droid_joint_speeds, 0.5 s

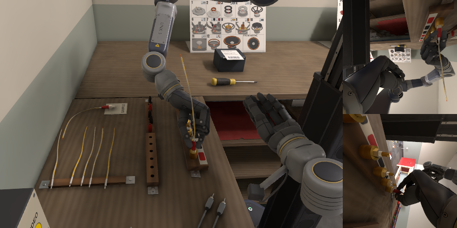R joints 26 83 -127 91 -18 45 1, 317 50 63, 12 78 -62, -99 14 -1, 1, tips 14 34 124, 16 56 125, 6 44 69, -10 41 61, -21 40 55. L joints -41 -52 39 121 120 -84 114, 206 80 196, 34 -82 46, 48 57 66, 0, tips 15 -41 123, 22 -51 126, 4 -50 125, -12 -51 122, -27 -53 109. Torso joints 633. Base. Camera 466 542 493, -14 -82 -56, -99 15 3

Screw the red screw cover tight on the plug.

[0.48, -0.54, -0.21, 0.89, 0.04, -2.16, 0.14, 1.00, 0.000, 0.000, 0.000, 0.000, 0.000, 0.000, 0.000, 0.001, -0.010, 0.000, 0.002, -0.007, -0.002, 0.002, -0.008, 0.00, 0.00, 0.00, 0.00, 0.00, 0.00, 0.00, 1.00, 0.000, 0.000, 0.000, 0.000, 0.000, 0.000, 0.000, 0.000, 0.000, 0.000, 0.000, 0.000, 0.000, 0.000, 0.000, 0.000, 0.000, 0.000, 0.000]
